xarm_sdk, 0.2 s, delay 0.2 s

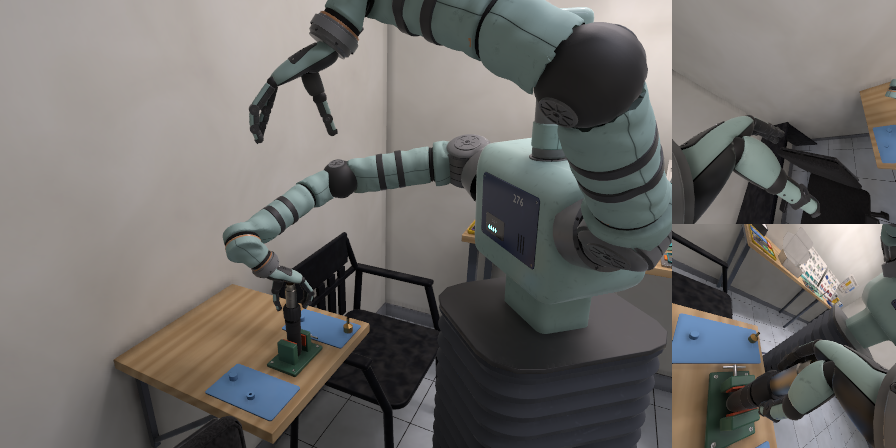R 478 -221 152, 0 1 -100, -100 -3 0, 46, tips 13 10 105, 20 68 105, 6 69 105. L 479 102 612, 0 0 -100, -100 0 0, 81, tips 13 10 103, 18 -89 104, 3 -90 105. Base. Camera 546 729 722, -17 -91 -36, -98 20 -3
right.set_servo_cartesian([478.5, -220.7, 151.6, -179.9, 0.6, -88.1])
right.set_gripper_position(489)
right.move_thumb(13.0, 9.6, 104.8)
right.move_index(19.5, 68.5, 105.3)
right.move_middle(5.7, 68.5, 104.9)
left.set_servo_cartesian([478.6, 102.4, 612.4, -179.9, -0.1, -90.0])
left.set_gripper_position(850)
left.move_thumb(12.7, 10.3, 103.3)
left.move_index(17.8, -89.0, 104.3)
left.move_middle(3.4, -89.5, 105.2)
base.move(0.0, 0.0, 0.0)

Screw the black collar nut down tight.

right.set_servo_cartesian([478.6, -223.1, 151.6, -180.0, -0.3, -37.2])
right.set_gripper_position(490)
right.move_thumb(13.1, 9.7, 104.8)
right.move_index(19.6, 68.7, 105.3)
left.set_servo_cartesian([478.2, 102.6, 612.6, -179.9, -0.1, -90.0])
base.move(0.2, 0.0, 0.0)
